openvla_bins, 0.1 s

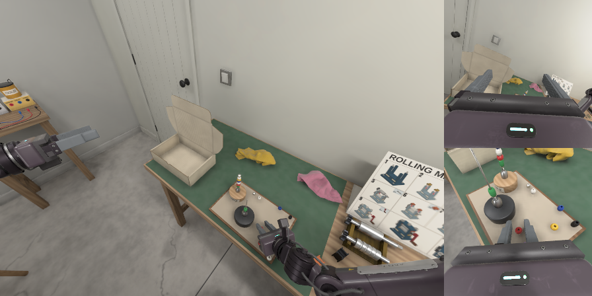R 157 300 657, -24 -7 97, 95 -20 22, 25. L -339 -40 435, 70 -43 57, 68 16 -72, 110. Base. Camera 1539, 0 -73 -68

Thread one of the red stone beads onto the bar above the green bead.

128 131 131 128 128 128 59 128 128 128 128 128 128 255 128 128 128
